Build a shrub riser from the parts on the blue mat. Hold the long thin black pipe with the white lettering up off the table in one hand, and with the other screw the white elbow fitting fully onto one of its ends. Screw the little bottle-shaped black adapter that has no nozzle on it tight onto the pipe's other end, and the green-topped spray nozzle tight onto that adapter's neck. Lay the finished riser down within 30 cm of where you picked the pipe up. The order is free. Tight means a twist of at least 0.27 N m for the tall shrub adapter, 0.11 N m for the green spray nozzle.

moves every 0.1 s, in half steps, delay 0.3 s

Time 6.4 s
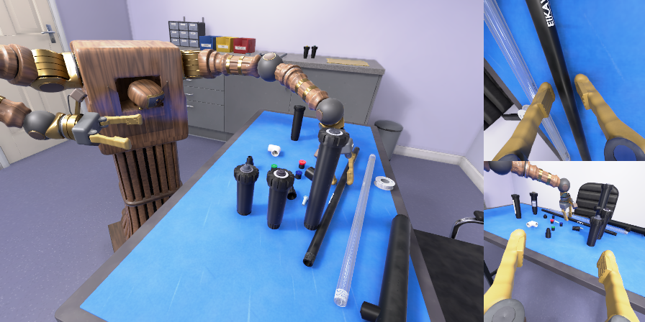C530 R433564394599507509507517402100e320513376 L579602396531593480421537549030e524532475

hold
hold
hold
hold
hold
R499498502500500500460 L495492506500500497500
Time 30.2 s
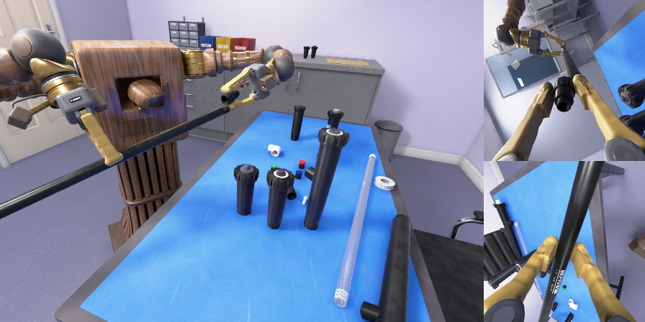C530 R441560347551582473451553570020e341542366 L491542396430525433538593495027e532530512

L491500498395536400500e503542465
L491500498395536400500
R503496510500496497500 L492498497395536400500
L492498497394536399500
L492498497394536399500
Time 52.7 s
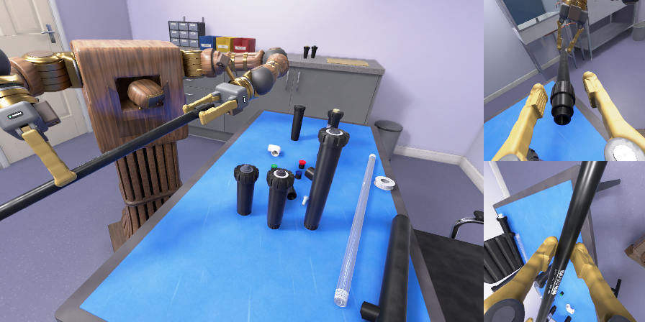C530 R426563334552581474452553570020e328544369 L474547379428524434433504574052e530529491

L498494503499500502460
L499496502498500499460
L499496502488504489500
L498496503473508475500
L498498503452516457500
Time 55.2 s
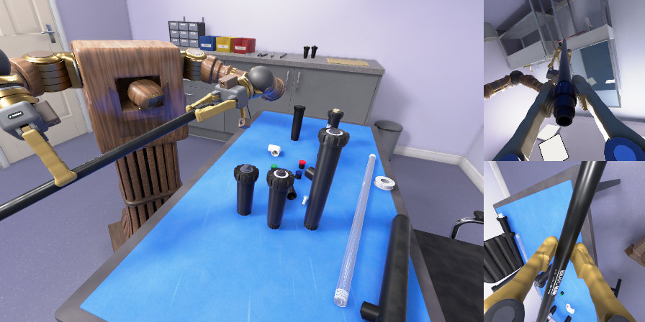C530 R426563335552581474452553570020e328544369 L473546378428524434565487425022e528553488

L499498502401532409500
L498498503399532408500e493504480
L498498503399532408500
L498496503399532408500
L498498503402532410500
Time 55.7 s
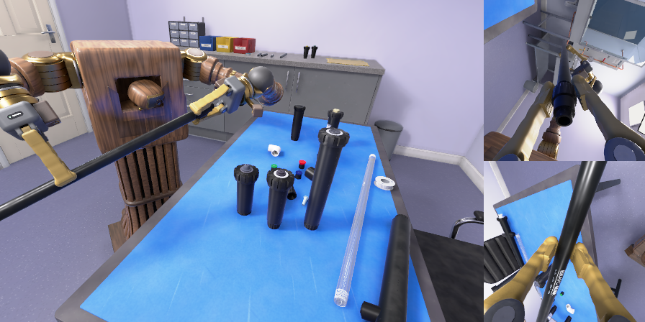C530 R426563334552581474452553570020e328544369 L473546378428523434509410458022e526558486

L498498503412530420500
L498498503426524432500
L498498503444518448500e482528474
L498496503460512463500e477536471
L498498503477508478500
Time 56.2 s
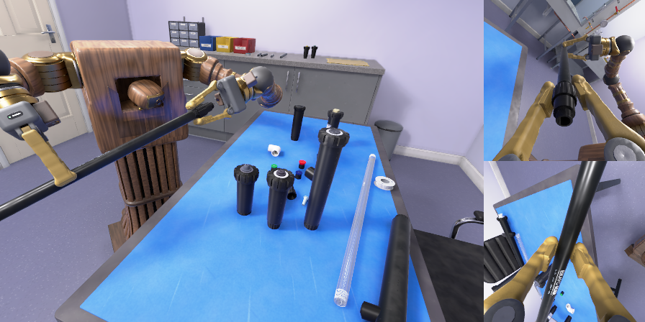C530 R426563334552581474452553570020e328544369 L473546378428523435452415523022e526560486

hold
hold
hold
hold
L499496502500500500522
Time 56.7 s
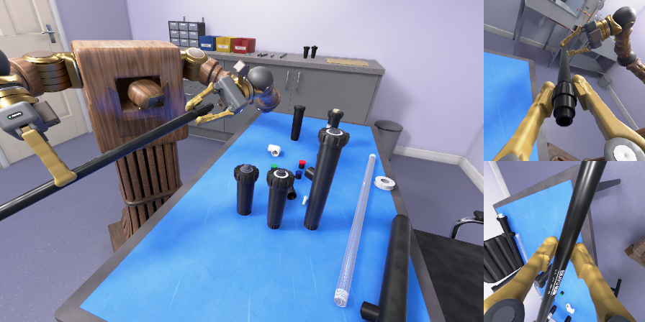C530 R426563334552581474452553570020e328544369 L473546378428523435441430540022e524564484

hold
hold
hold
L498498503502498504500
L498498503515494516500
L498498503533488532500
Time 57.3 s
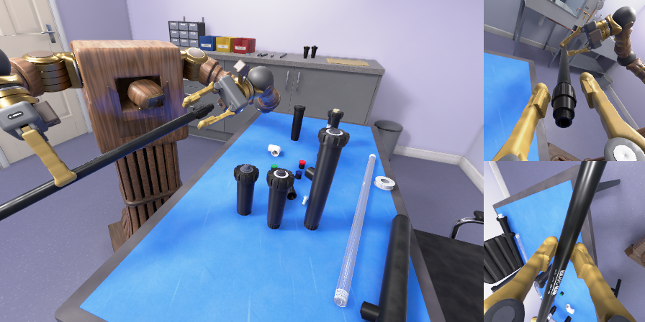C530 R426563334552582474452553570020e328544369 L473546378428523435441430540044e524564484

L499498504561480555500e508472496
L499498504584474575500
L499498504598468590500
L500498503604466595500
L499498504606466596500e503476490
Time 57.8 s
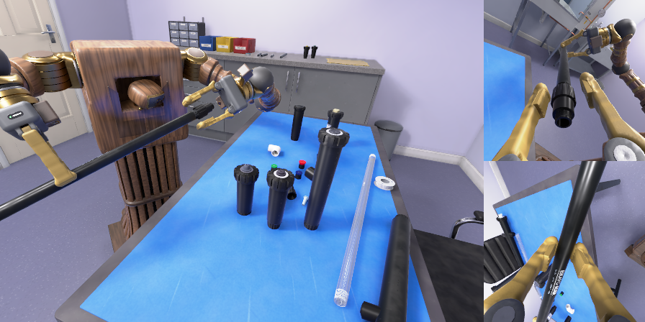C530 R426563334552581474452553570020e328544369 L473546378428523434450417526044e524563485

L498498503607466597500
L498498503607466597500
L498498503606464599500
L498498503606464599500
L499498504607466597500e500474487
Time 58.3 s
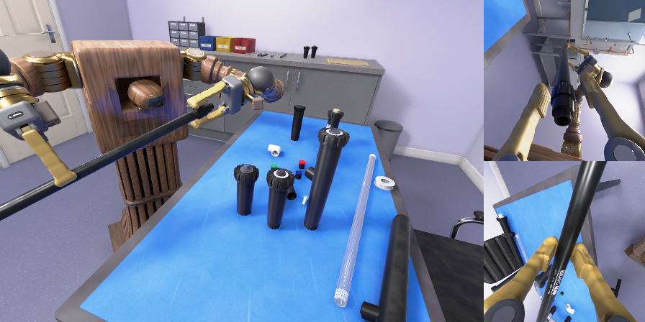C530 R426563334552581474452553570020e328544369 L473546378428523435519416449044e528553488

L500498503607466597500
L499498502607466597500
L498498503607466597500
L498496503607466597500
L499496504607466597500e498468483
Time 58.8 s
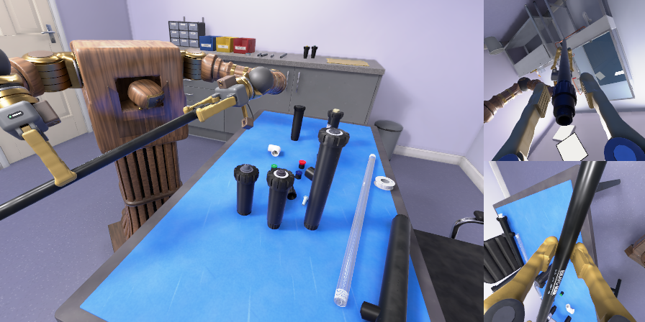C530 R426562334552581474452553570020e328544369 L473546378428523435565490425044e529546489

L499498502607466597500
L498498503606464596500
L498498503606464596500
L498498503606466596500
L499498504606466599500e493472482
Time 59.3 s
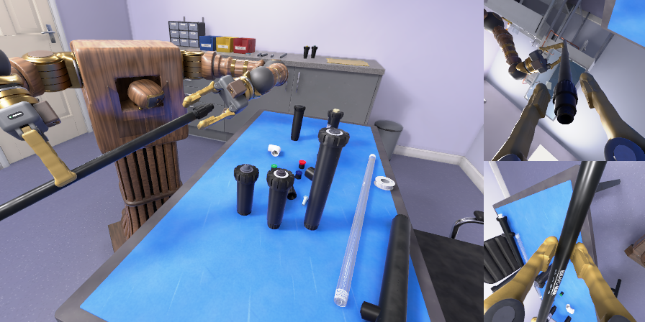C530 R426563334552582474452553570020e328544369 L473546378428523435549584476044e530536490

L499498502606466599500
L498498503607466597500
L498498503607466597500
L498498503606466596500e488468476
L500496503606464596500
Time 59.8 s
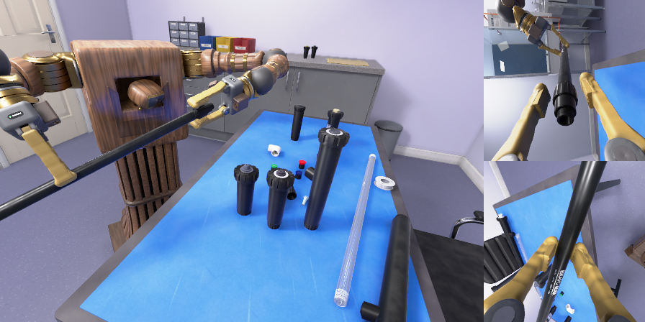C530 R426562334552581474452553570020e328544369 L473546378428523435482585549044e529527490

L499498504606466596500
L498496503607466597500
L498498503604466595500
L500498503591470582500e484476471
L500498503571476565500
